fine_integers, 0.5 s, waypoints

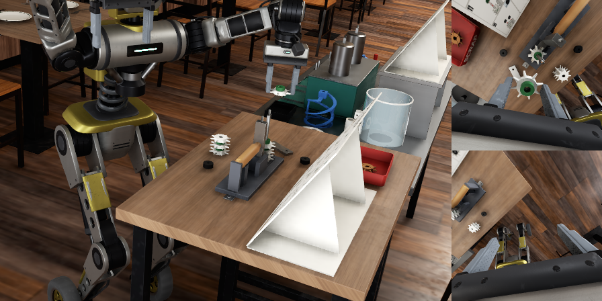R 445 -260 365, 0 0 -100, 0 -100 0, 110. L 489 189 206, 0 0 -100, -60 -80 0, 53. Base. Camera 1616 -908 741, -70 58 -42, 60 79 10
44467,-26015,36484,-31415,13,-9,11000,48950,18949,20624,-29804,9844,26,5339,0,0,0

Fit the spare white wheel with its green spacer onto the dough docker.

44469,-26003,36482,-31410,13,-7,11000,49292,16030,19390,-29759,10043,-1,5045,23,-15,-4
